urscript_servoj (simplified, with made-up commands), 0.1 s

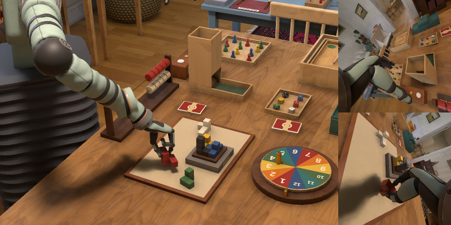R joints -14 92 -33 117 11 -41 90, 303 -493 72, 0 -26 -97, 100 0 1, 6, tips 13 25 104, 15 52 105, 5 37 56. L joints 65 10 -30 98 78 -148 111, 514 -3 336, 0 0 -100, -100 0 0, 81, tips 13 10 103, 18 -89 104, 3 -89 105. Torso joints 288. Base. Camera -13 -1770 1038, 21 82 -53, 96 -28 -5
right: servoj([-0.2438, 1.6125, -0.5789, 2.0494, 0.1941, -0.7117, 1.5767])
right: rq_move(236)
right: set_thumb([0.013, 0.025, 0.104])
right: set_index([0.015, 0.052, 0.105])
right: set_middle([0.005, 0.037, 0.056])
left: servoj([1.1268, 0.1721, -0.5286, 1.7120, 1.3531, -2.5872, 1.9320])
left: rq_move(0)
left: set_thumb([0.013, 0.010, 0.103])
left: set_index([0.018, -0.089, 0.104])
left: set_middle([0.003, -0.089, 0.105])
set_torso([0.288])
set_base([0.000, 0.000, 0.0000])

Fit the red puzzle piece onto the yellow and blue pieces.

right: servoj([-0.2718, 1.7552, -0.5030, 2.1607, 0.3623, -0.8324, 1.7074])
right: rq_move(255)
right: set_thumb([0.015, 0.042, 0.098])
right: set_index([0.016, 0.035, 0.099])
right: set_middle([0.005, 0.037, 0.055])
left: servoj([1.1263, 0.1729, -0.5283, 1.7119, 1.3522, -2.5854, 1.9302])
set_base([0.000, 0.000, 0.0001])
